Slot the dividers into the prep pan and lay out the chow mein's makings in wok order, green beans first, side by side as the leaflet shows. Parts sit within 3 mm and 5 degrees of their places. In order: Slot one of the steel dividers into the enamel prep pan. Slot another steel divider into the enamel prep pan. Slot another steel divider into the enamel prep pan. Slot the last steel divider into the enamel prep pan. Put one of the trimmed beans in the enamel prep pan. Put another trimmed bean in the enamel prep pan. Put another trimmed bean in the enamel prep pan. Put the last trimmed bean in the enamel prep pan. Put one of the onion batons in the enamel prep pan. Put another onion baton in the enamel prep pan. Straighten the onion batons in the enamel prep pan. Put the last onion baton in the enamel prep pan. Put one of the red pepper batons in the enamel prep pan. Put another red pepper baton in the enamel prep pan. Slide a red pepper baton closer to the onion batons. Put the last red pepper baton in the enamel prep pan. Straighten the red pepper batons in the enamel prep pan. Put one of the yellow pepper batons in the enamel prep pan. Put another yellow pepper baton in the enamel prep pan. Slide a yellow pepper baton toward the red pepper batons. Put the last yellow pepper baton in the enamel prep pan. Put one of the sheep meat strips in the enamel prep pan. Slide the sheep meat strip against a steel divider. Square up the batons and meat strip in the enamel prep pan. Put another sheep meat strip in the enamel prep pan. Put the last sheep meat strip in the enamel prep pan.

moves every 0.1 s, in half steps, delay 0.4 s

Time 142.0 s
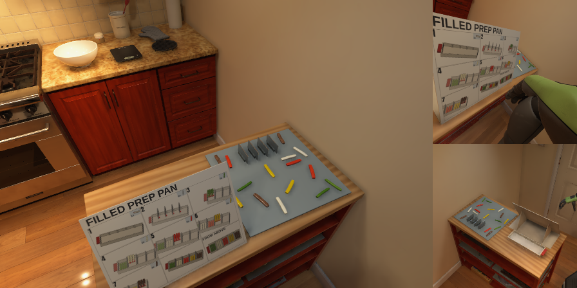C544 R448650281500600500565500576096t515488623i521606624m504606625r487607622e452539230

hold
R500496500
R500484500e500484500
R500468500e500466504
R500454500e501458494
R500444500e500456484
R500444500e500456486
R500450498e499456494
R500454498e500458498
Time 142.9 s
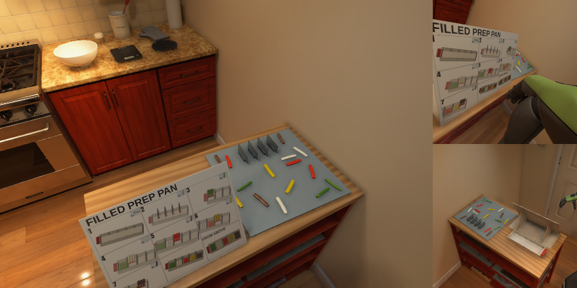C544 R448644281500600500565500576096t515488623i521606624m504606625r487607622e452533229

R500454500e500458498
R500454500e500456500
R500456500e500456502
R500464498e500458514
R500480500e500472514
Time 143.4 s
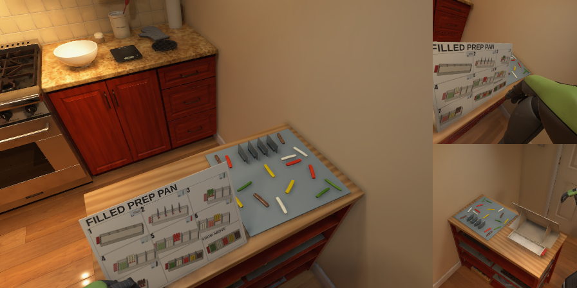C544 R448631281501600501565499576096t515488623i521606624m504606625r487607622e452520228

Re499490506
R500500502
hold
hold
hold
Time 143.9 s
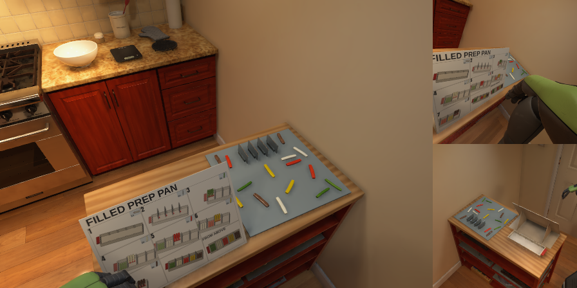C544 R448623281500600500565500576096t515488623i521606624m504606625r487607622e452512230

B500500505
B500500513
B500500522
B500500531
B500500540
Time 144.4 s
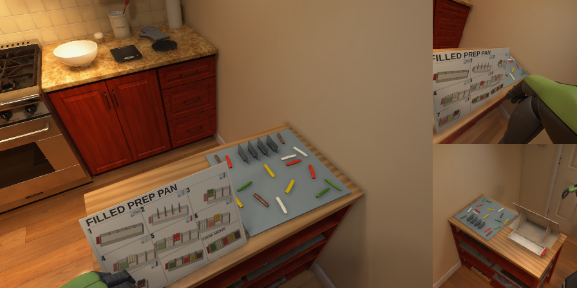C544 R448623281500600500565500576096t515488623i521606624m504606625r487607622e452512230

B500500547
B500500554
R498500502 B500500560
B500500567
B500500572
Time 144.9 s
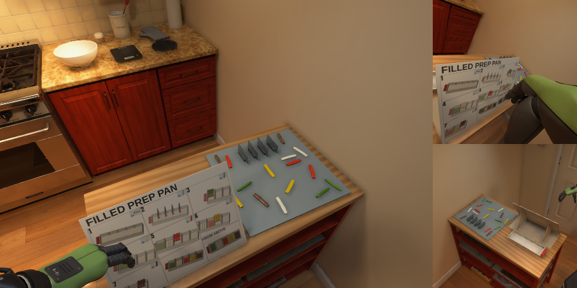C544 R443623294500600500556500583096t515488623i521606624m504606625r487607622e453512241

R498498502 B500500575
R498498502 B500500577
B500500579
B500500581
B500500581
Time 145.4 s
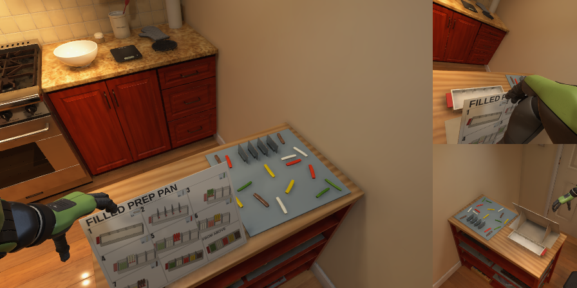C544 R425623324500600500531500595096t515488623i521606624m504606625r487607622e448512279

B500500579
B500500577
B500500574
B500500570
B500500564
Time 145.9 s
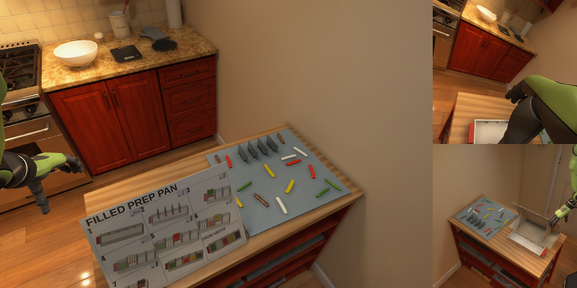C544 R397623350500600500501500600096t515488623i521606624m504606625r487607622e433512314

B500500558
B500500552
B500500544
R502500498 B500500536
B500500528
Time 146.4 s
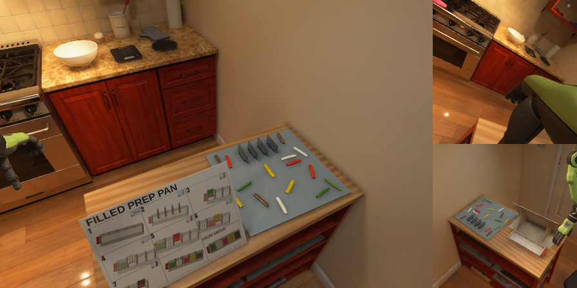C544 R368623364500600500475500597096t515488623i521606624m504606625r487607622e412512338

B500500519
B500500510
R502500500 B502500503
B508500499
B516500499
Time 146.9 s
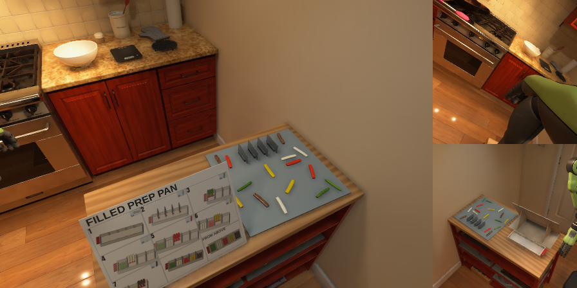C544 R353623368500600500463500593096t515488623i521606624m504606625r487607622e400512348

B524500500
B532500500
B540500500
B547500500
B553500501
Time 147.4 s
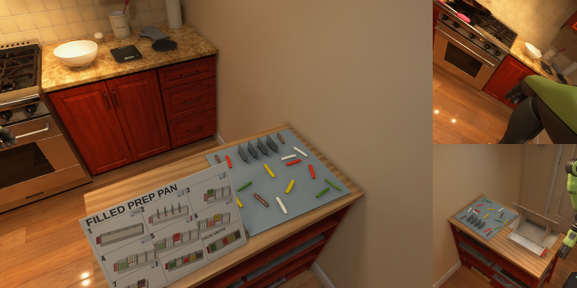C544 R351623374500600500462499593096t515488623i521606624m504606625r487607622e397512354

B558500501
B563500501
B566500501
B568500501
B569500501
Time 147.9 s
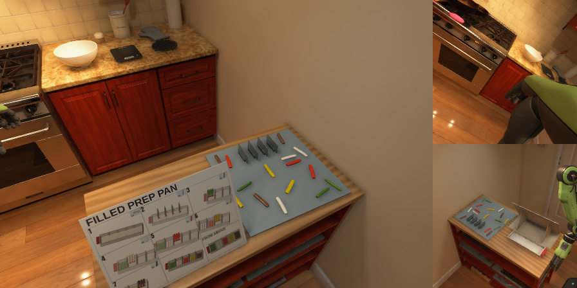C544 R340623399500600500462500593096t515488623i521606624m504606625r487607622e387512379

B570500501
B569500501
B567500500
B564500500
B560500501
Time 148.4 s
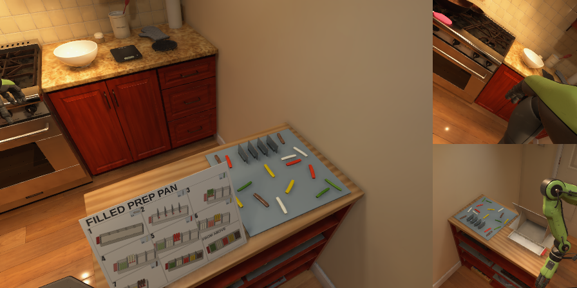C544 R325623434500600500462500592096t515488623i521606624m504606625r487607622e372512414

B555500501
B550500501
B543500500
B536500500
B529500500
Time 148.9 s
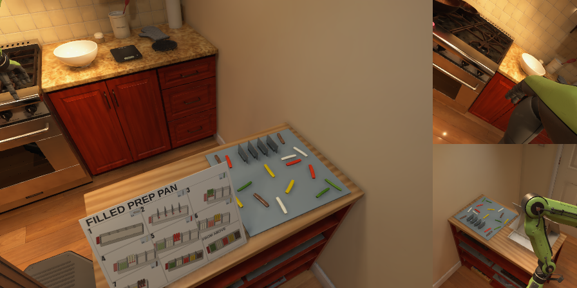C544 R312624466500600500462500592096t515488623i521606624m504606625r487607622e359512446

B521500501
B512500500
hold
B503500495
B506500489
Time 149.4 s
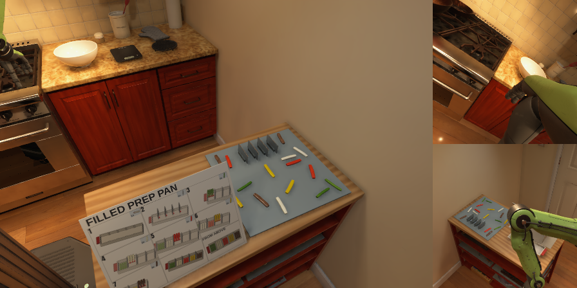C544 R304624483500600500462500592096t515488623i521606624m504606625r487607622e352512463

B511500481
B516500474
R499502506 B521499468
B525499461
B529499456
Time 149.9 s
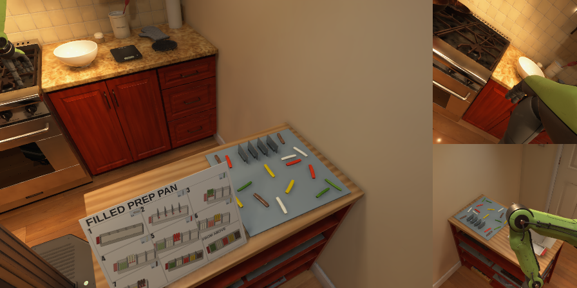C544 R307623485500600500464500593096t515488623i521606624m504606625r487607622e353512464

R502500498 B532499450
B536498444
B539498439
B542497435
B545497431
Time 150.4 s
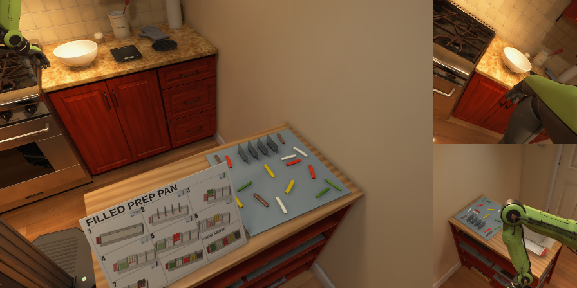C544 R321623493500600500479500598096t515488623i521606624m504606625r487607622e365512465

B547497428
B548497425
B550496421
R502500498 B552496419
B553496419
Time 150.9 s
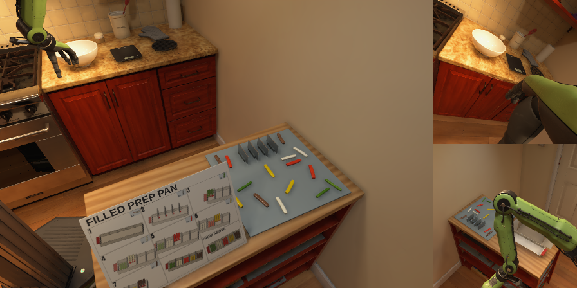C544 R347623501500600500505500600096t515488623i521606624m504606625r487607622e382512463

B554496418
B553496418
B553496418
B552495418
B551496420
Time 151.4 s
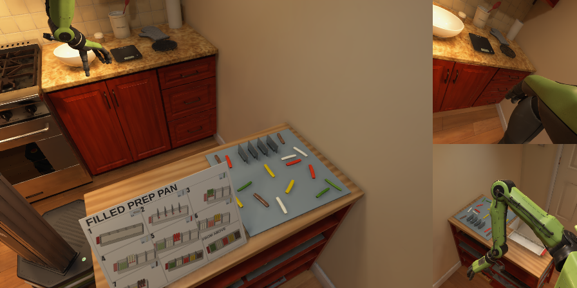C544 R381623502500600500535500594096t515488623i521606624m504606625r487607622e402513454

B550496425
B549496427
B546496429
B543496434
B541497439
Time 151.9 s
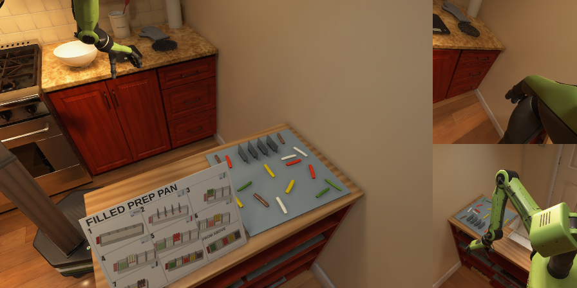C544 R412623492500600500562500578096t515488623i521606624m504606625r487607622e418513440

R498498498 B538497444
B534497448
B531498453
R498498500 B527498461
B523498466
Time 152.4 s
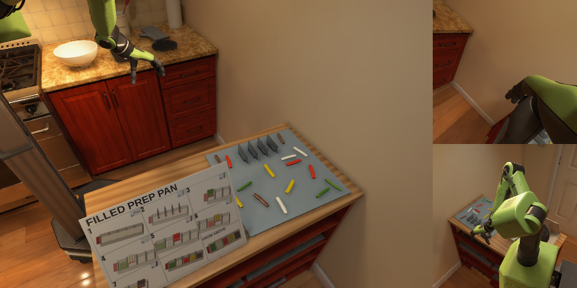C544 R435624477500600500580500560096t515488623i521606624m504606625r487607622e427513426

B518498473
B514499480
R498498502 B510499486
B506499491
hold
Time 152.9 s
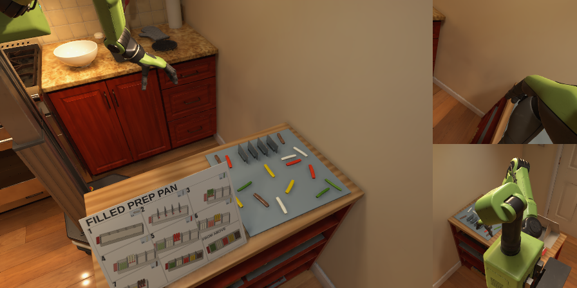C544 R447623465500600500589500547096t515488623i521606624m504606625r487607622e431512416

hold
hold
hold
hold
hold
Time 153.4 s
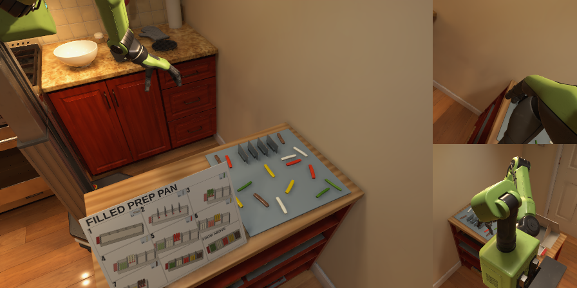C544 R449623464500600500590500544096t515488623i521606624m504606625r487607622e432512415

hold
hold
B500500500
Ri501500500r500495501
Rm501500500r500472499
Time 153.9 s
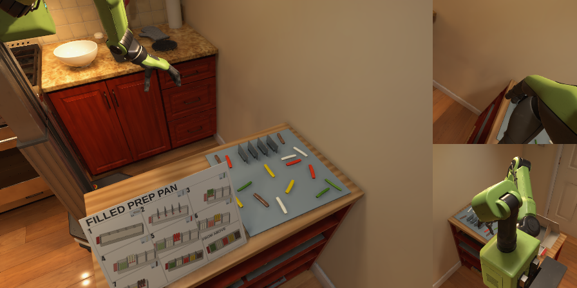C544 R449623464500600500590500544096t515488623i521606624m504606625r487607622e432512415

Ri502500500m502500500r501440477
Rr502441452
Rr505466451
Rr502491467
hold
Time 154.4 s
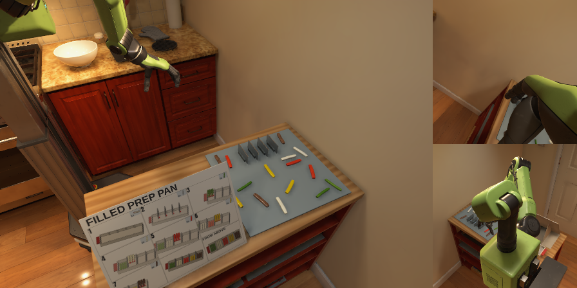C544 R449623463500600500590500544096t515488623i522605624m505606625r485575619e432512415

Rr500500494
R500502496t500506501i501490501m500493500
R503504488500502498500t500512501i501485501m500488500
R505508476t500512501i500486501m500488500
R508514463502504496500t500513500i500489500m500488500
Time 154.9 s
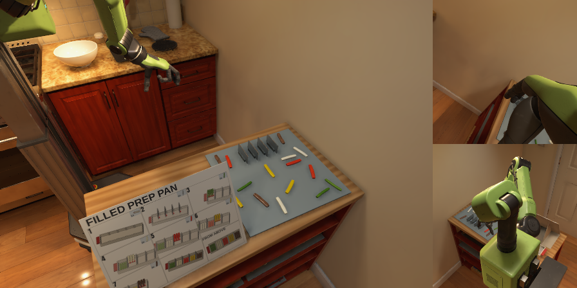C544 R449623464500600500590500544096t515488623i523606624m506606625r490540567e432512415

R508522447501508494500t500512500i500488500m500488500
R506532430499510492500t500513500i500490500m500488500
R505544420493508491500t500513500i500489500m500488500
R499554415487504494500t500511500i500488500m501488500
R495560417482498498500t500510500i500488500m501488500
